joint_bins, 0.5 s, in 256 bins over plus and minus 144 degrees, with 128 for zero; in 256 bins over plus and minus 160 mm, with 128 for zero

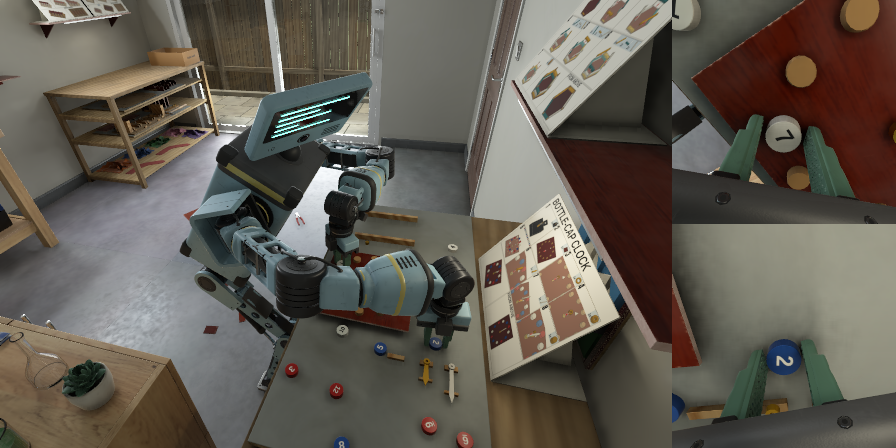R joints 139 44 -114 76 -76 82 113, 607 -350 880, -1 -1 -100, 100 9 -1, 33. L joints 127 -13 -86 94 95 -93 151, 330 -150 900, -1 1 -100, 69 -73 -1, 39. Torso joints 328. Base. Camera 513 -904 1606, -21 78 -59, 97 24 -3

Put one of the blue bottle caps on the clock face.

129 128 129 128 128 130 128 56 129 128 130 128 129 127 128 86 128 128 128 128
